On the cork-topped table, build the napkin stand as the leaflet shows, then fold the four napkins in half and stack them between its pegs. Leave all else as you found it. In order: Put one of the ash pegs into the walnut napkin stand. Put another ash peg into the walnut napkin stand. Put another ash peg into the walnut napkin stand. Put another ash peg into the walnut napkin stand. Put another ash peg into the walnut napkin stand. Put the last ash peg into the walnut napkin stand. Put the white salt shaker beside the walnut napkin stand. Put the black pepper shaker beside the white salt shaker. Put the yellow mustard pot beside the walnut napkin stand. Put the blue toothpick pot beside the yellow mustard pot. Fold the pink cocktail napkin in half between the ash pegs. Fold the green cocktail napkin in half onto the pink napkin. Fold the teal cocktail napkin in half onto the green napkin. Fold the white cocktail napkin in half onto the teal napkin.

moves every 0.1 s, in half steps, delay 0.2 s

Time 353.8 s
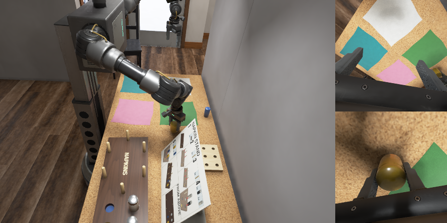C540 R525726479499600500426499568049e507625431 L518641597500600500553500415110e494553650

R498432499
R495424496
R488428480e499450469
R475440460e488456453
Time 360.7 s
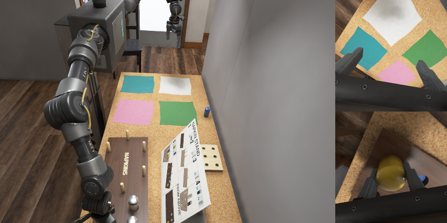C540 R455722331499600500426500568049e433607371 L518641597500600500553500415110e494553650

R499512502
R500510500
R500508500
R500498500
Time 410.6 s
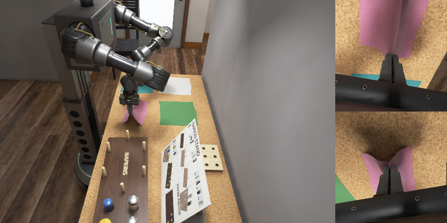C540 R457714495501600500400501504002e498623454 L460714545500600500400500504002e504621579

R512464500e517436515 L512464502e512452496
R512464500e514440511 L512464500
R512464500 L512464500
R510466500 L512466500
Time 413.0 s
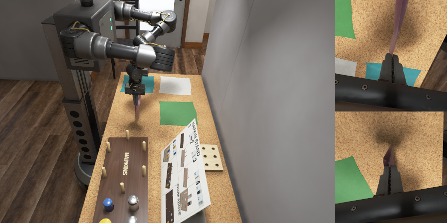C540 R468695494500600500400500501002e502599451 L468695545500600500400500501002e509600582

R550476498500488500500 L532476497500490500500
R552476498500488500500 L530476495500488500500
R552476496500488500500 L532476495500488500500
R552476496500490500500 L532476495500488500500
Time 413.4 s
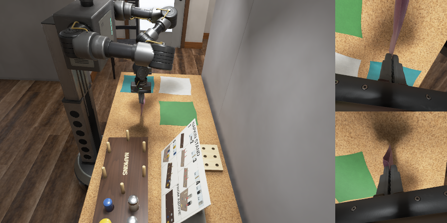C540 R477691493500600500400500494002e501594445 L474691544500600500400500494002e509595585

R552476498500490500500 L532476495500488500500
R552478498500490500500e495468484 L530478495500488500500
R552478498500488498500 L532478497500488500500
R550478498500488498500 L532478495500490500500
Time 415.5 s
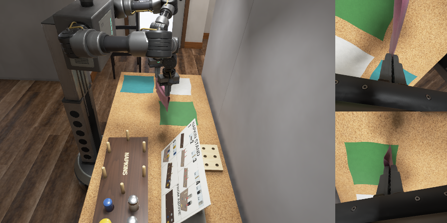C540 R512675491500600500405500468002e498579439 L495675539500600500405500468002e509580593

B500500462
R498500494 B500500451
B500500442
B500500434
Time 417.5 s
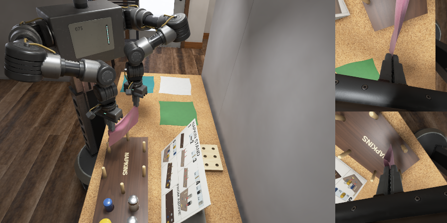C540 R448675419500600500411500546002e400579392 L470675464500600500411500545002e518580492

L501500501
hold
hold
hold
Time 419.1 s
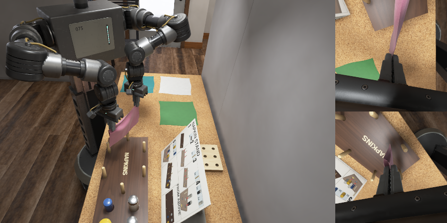C540 R448675419500600500411500545002e401579392 L471675465500600500411500545002e518580492

R504500474500488500500 L484498482500488500500
R507500463500484500500 L476500476500482500500
R508500456500478500500 L470500467500478500500
R509498449500474500500 L464500462500474500500
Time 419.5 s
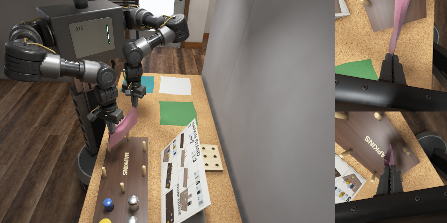C540 R449675415500600500407500538002e400579392 L468675462500600500407500538002e516581490

R509498446500472500500 L463500458500472500500
R510498444499472499500 L460500455499472499500
R510500444499472499500 L459500452499472499500
R510500447499472499500 L459498452499472499500
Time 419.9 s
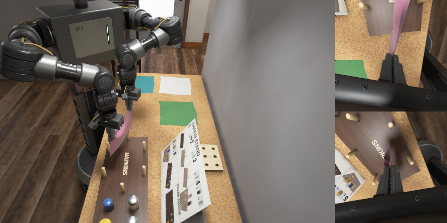C540 R450675406500600500403500523002e398578391 L462675455500600500403500523002e510582485

R512500448500472500500 L461498451499472501500
R509500449500474500500 L461500451499474501500e450502471
R502500450500476500500 L461500451500476500500
R492498455500482500500 L461500454500482500500
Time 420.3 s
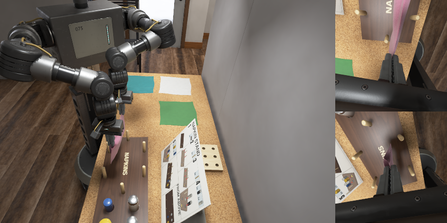C540 R452675396500600500400500504002e398578391 L454675446500600500400500505002e501584479

R484500458499488499500 L462500455500488500500
R480500466 L469500463
R479500473e484494494 L476498473
R483498480 L484500482
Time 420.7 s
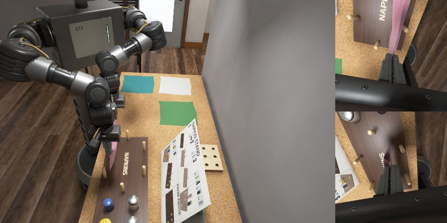C540 R450675386500600500400500493002e395578390 L446675436500600501400500493002e489585473

R490498488 L491500489
L497500494
hold
L500500500500498500500
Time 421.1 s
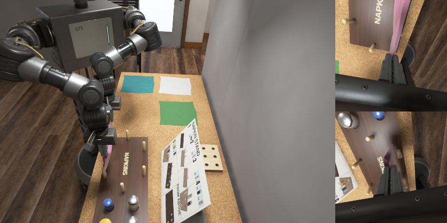C540 R448675383501600500400501493002e393577389 L444675433500600500400500494002e486585472

hold
hold
R500502500 L499502501
R500514500e503514503 L499514501e500512500
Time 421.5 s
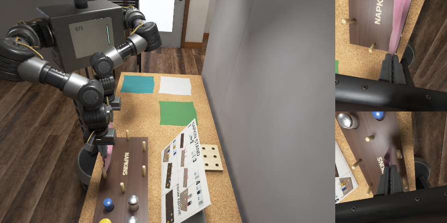C540 R448675383500600500400500493002e393577389 L444675433500600500400500493002e486585472

R500532500e503532503 L499532501e500530500
R500550500e501550501 L500550500e500548500
R500558500e503558500 L501558499e500556500
R500564500e503562500 L501564499e501560499
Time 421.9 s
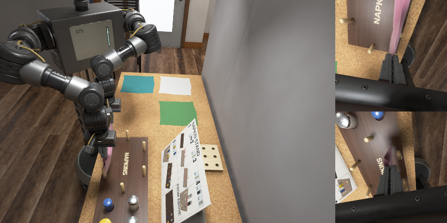C540 R448680383500600500400500493002e393582389 L443681434500600500400500493002e485590472

R501560501e503558500 L500560500e501558499
R500550503e503552500 L499550501e500550500
R499532501e499538501 L499532501e501538501
R500514500e499520501 L500514500
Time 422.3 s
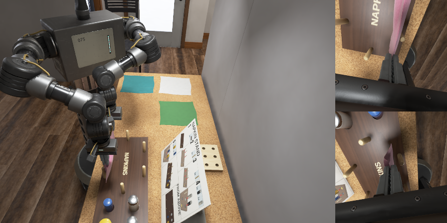C540 R448692383500600500400500493002e393593389 L444692433500600500400500493002e485601472

Re501508501
hold
R499502501501498501500 L500502503
hold
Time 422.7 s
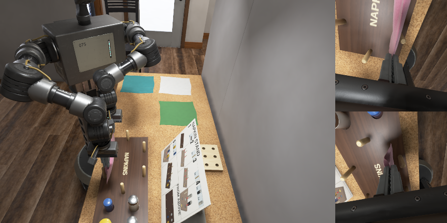C540 R448694383500600500400500493002e393595389 L444694433500600500400500493002e486604472

hold
L500500500
hold
L500500500
R501502501 L501502501499500499500
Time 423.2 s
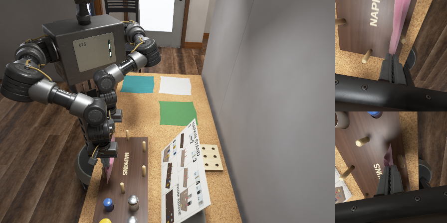C540 R448694383500600500400500493002e393596389 L444694433500600500400500493002e486604472

R504506501 L504506501
R504510501 L506510503
R507514501497502500500 L510514501
R511516502 L513516501
R516518503 L516518501
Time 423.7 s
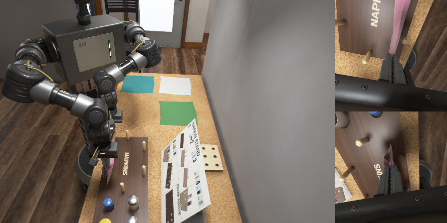C540 R448696383500600500400500493002e394597389 L445696434500600500400500493002e486605472

R519518503 L517518502
R520518502 L520518502
R521518503 L521518503
R520518502 L521518503
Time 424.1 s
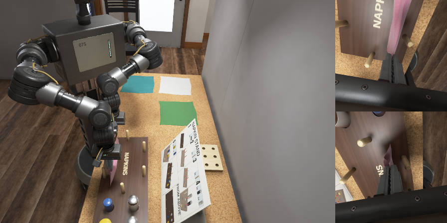C540 R452699384500600499400500493002e398600391 L448699434500600500400500493002e488607473

R520520502 L521518503
R521518500 L521518500
R523518502 L521518500
R521518503 L520520502
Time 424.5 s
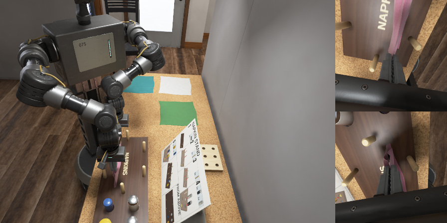C540 R456703384500600499400500493002e402603392 L452703434500600500400500493002e491609474

R521520503 L521520503
R520518502 L521518503
R521518503 L521518503
R520518502 L520518502
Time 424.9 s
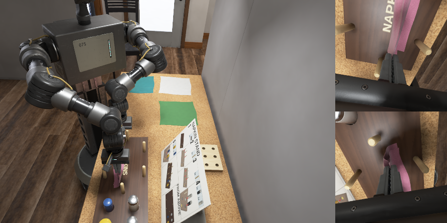C540 R460707384500600499400500493002e407606395 L456706434500600500400500493002e494612475

R520520502 L520520502
R520520502 L520518502
R520520502 L520520502
R520518502 L520518502
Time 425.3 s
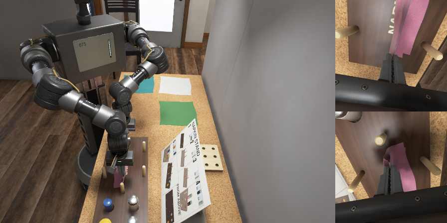C540 R464710385500600499400500493002e411610397 L460710435500600500400500493002e496614476

R520518502 L520520502
R521520503 L520520502
R520520502e518530516 L520520502
R520520502 L520518502
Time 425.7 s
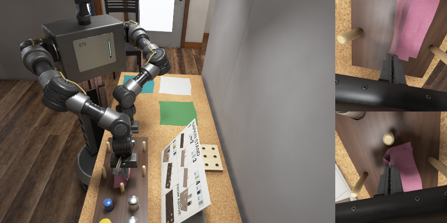C540 R468714385500600499400500493002e415614400 L464714435500600500400500493002e498617477

R519520503 L520518502
R520520502 L520520502e507508504
R520520502 L520520502e507504507
R520520502 L520520502
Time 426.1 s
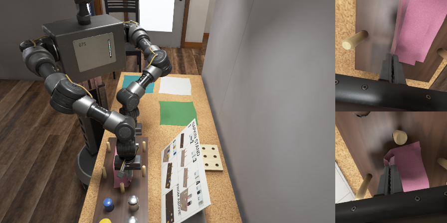C540 R471718385500600499400500493002e419619404 L468718435500600500400500493002e500619478

R520520502 L519520503
R517522502 L516522503
R516518501 L514520502
R513514504 L513514501
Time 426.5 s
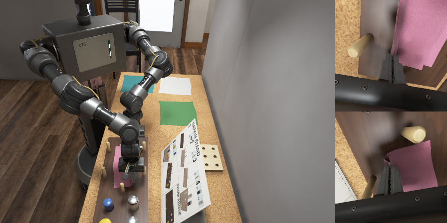C540 R475722385500600499400500493002e424624409 L471722436500600500400500493002e501621479

R510512501e514526521 L513512501
R507508501 L507508501
R503508500 L504506501
hold
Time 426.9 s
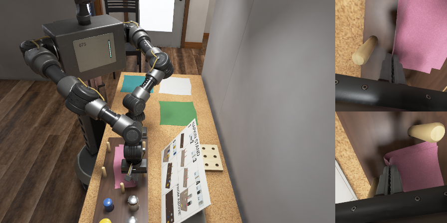C540 R477724386500600499400500493002e427629412 L474724436500600500400500493002e502623479

hold
R501500501 L500500500
hold
hold
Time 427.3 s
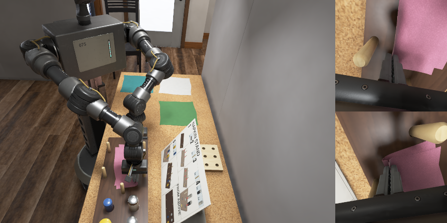C540 R477725385500600499400500493002e427629413 L474725436500600500400500493002e502623479

R500500500500500500514 L500500500500500500514
hold
hold
hold
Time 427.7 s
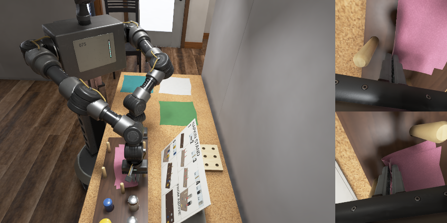C540 R478725385500600499400500494016e427629413 L474725436500600500400500493005e502623479

hold
hold
R500496500503498500500 L501498501
R501492501 L501494501501500501500
R504484501 L504486501
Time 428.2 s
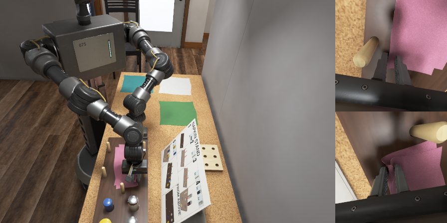C540 R478725386500600500400500493016e427629413 L474725436500600500400500493016e502623479

R506478500 L504480501
R504470498 L506470503
R501464499 L503464503
R499456499 L500456500
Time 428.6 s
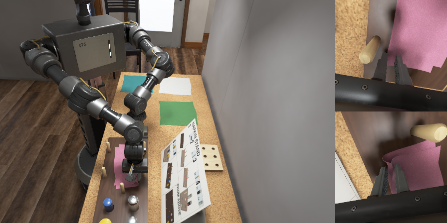C540 R478721385500600500400500493016e428627413 L475721436500600500400500493016e503621480

R496452499 L494452500
R492450500 L491450498
R489452503 L488452495
R483454506 L484454491e490466493
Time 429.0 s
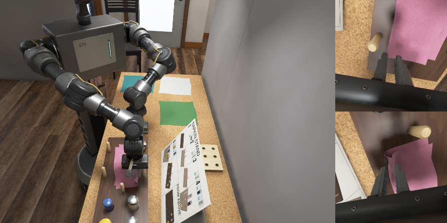C540 R478712385500600500400500493016e425619409 L474712436500600500400500493016e505615480

R476456511 L480456487e484466491
R471456511 L474458484e478466488
R468458511 L472460483
R471460511 L472460483
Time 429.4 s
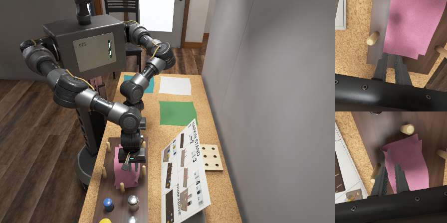C540 R474704387500600500400500493016e419612403 L471704434500600500400500493016e502608479

R474466511 L477464487
R479470511 L482470487
R485476508 L485476489
R489484506 L490484493
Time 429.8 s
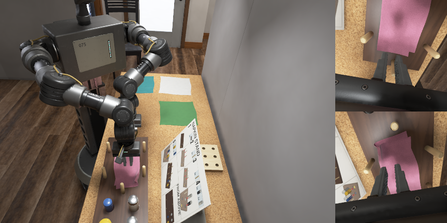C540 R469697389500600500400500493016e412606398 L466697431500600500400500493016e498604477

R492490503 L493490496
hold
hold
hold
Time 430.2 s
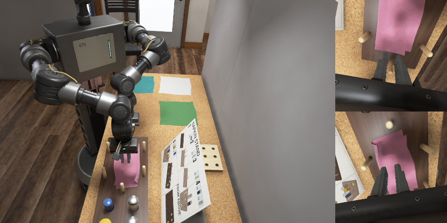C540 R467694390500600500400500493016e410604397 L464695430500600500400500493016e496603476

R499502499500500500484 L499502501500500500484
R494506495 L496504504
R490510488 L489512509
R483514480 L482516514
R480520471 L475524518
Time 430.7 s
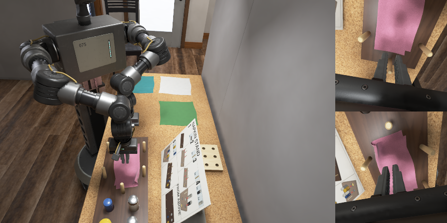C540 R466695389500600500400500493000e410605396 L464696431500600500400500493001e496603476

R474524466 L471528520
R471526463 L469532523
R471528460 L467534524
R474530463 L466534526
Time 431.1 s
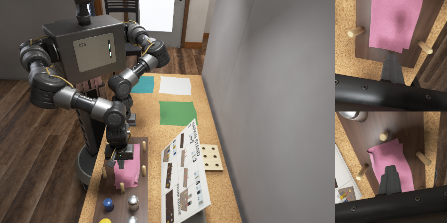C540 R462700383500600501400500493000e406607394 L458701434500600500400500493000e496607476

R479534467 L469534523
R487540475 L474538520
R498546482 L481542515
R502554491 L489548512e491528498
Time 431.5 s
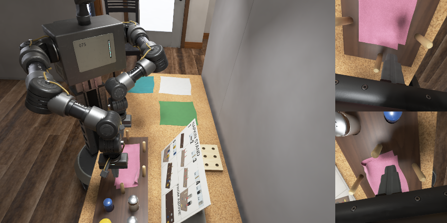C540 R457706376500600501400500493000e404612392 L453708438500600500400500493000e494613475

R504556496 L495550506
R503556500 L499552504
R501554501 L499550501e496546502
R500544500 L500542500497500500500e502548504
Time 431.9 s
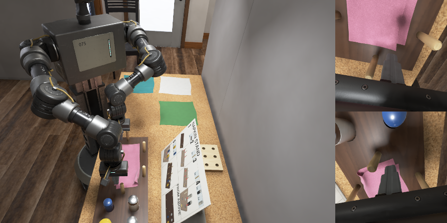C540 R458717375500600501400500493000e407619394 L451717440500600500400500493000e492619474

R500536500 L500534500e505540507
R500524500 L500522500e502528504
R499516501 L500514500
R500508500 L500508500
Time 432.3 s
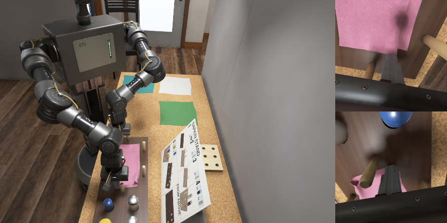C540 R458724375500600501400500493000e408625396 L451724440500600499400500493000e492627475

R500502500
hold
hold
hold
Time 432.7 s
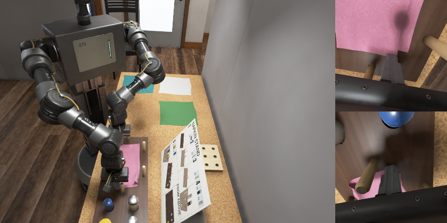C540 R458725375500600500400500493000e408625396 L451725440500600499400500493000e492628475

R500500500
R500502500 L499500501
L499502501
R500504500
L500502500
R499504501 L500502500
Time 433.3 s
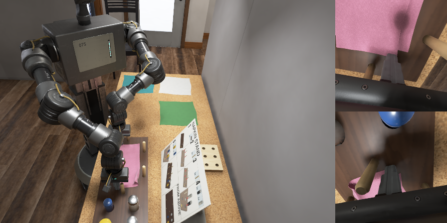C540 R458726375500600500400500493000e408626396 L451725440500600499400500493000e492628475

hold
L500502500
R499502501 L499502499
R496504502 L497502497
R494502503 L496502499
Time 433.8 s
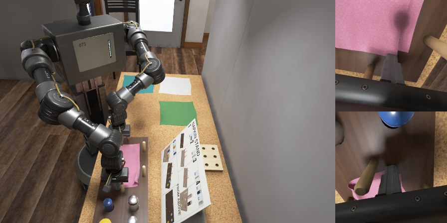C540 R458726375500600500400500493000e408626396 L451726440500600499400500493000e492628475

R494502503 L494504497
R494502503 L494502497
R494502503 L494502497
R493502502 L494502497
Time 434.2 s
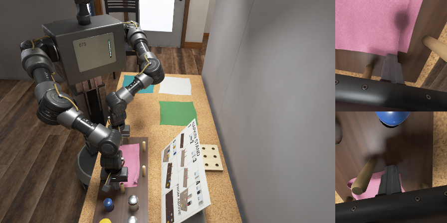C540 R457726376500600500400500493000e407626395 L450726440500600499400500493000e491629475

R493502502 L494502497
R493502502 L494502497
L494502497
R493502502 L494502497
